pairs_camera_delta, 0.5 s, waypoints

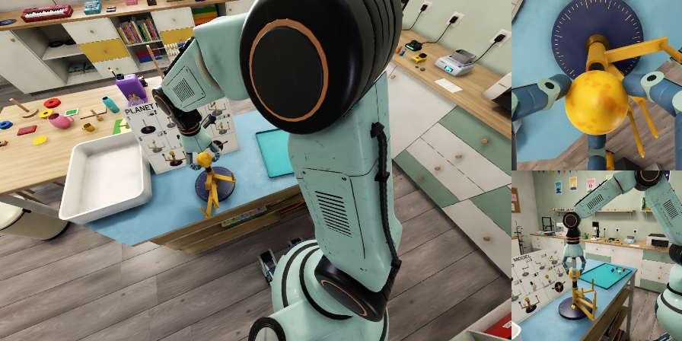R -184 -41 610, 0 51 86, 53 73 -43, 50, tips 0 -33 146, 29 17 146, -29 17 146. Base. Camera 705, 0 -52 -86

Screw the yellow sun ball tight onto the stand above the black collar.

position x=+0 y=+1 z=+1 rotation rx=-0.4 ry=+20.1 rz=+33.8 grip=-15 thumb thumb_x=+0 thumb_y=+9 thumb_z=-3 index index_x=-12 index_y=-6 index_z=-3 middle middle_x=+12 middle_y=-8 middle_z=-5
